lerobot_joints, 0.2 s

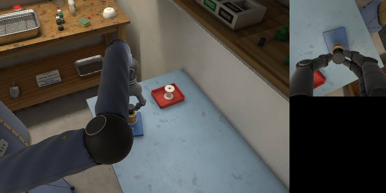R joints 117 9 -101 100 -79 25 23, 694 129 136, 0 1 -100, -92 38 0, 28, tips 0 -25 176, 15 25 177, -15 26 177. Torso joints 555. Base. Camera 612 -594 1017, 14 66 -74, 98 -20 1
{"j1.pos": 117.0, "j2.pos": 9.4, "j3.pos": -101.0, "j4.pos": 99.6, "j5.pos": -78.7, "j6.pos": 24.6, "j7.pos": 22.7, "grip.pos": 18, "thumb_x.pos": 0.0, "thumb_y.pos": -25.4, "thumb_z.pos": 175.6, "index_x.pos": 15.2, "index_y.pos": 24.5, "index_z.pos": 177.3, "middle_x.pos": -15.2, "middle_y.pos": 25.6, "middle_z.pos": 177.4, "t1.pos": 555.1, "forward.pos": 0.0, "left.pos": 0.0, "turn_left.pos": 0.0}

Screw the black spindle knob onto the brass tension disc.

{"j1.pos": 116.7, "j2.pos": 9.7, "j3.pos": -100.9, "j4.pos": 99.8, "j5.pos": -78.8, "j6.pos": 24.2, "j7.pos": 45.4, "grip.pos": 9, "thumb_x.pos": 0.0, "thumb_y.pos": -2.0, "thumb_z.pos": 166.1, "index_x.pos": 15.2, "index_y.pos": 5.5, "index_z.pos": 170.7, "middle_x.pos": -15.2, "middle_y.pos": 5.5, "middle_z.pos": 170.7, "t1.pos": 555.1, "forward.pos": 0.0, "left.pos": 0.0, "turn_left.pos": 0.0}
